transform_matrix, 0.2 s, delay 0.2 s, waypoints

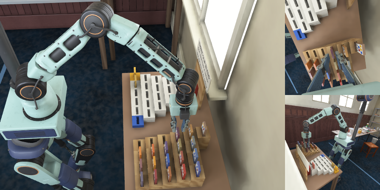R 578 -92 150, 0 1 -100, 100 0 0, 26. Base. Camera 383 -730 1153, 4 63 -78, 100 -7 0
matrix: 0.003 1.000 0.000 0.578 1.000 -0.003 0.006 -0.092 0.006 0.000 -1.000 0.150; gripper: 0.026
base: 0.000 0.000 0.000

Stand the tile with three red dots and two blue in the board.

matrix: 0.000 1.000 0.003 0.578 1.000 0.000 -0.002 -0.092 -0.002 0.003 -1.000 0.139
base: 0.000 0.001 -0.001
